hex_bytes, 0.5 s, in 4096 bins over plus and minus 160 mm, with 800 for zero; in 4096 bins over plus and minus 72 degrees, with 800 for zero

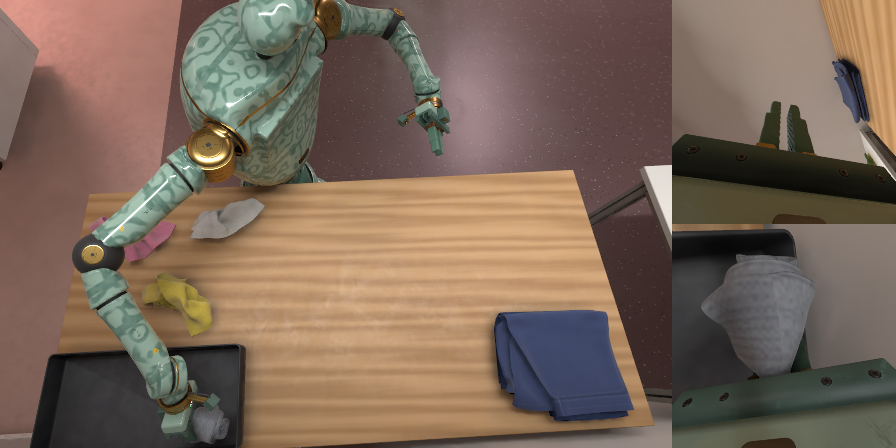R -347 1022 -137, 6 79 -60, 9 -61 -79, 12. L 271 877 557, 3 -6 -100, 66 75 -2, 10. Base. Camera 1108, 0 93 36, 100 0 0

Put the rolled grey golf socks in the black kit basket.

7C665B9C1800800800F0A8027FC802800800800E87800800800
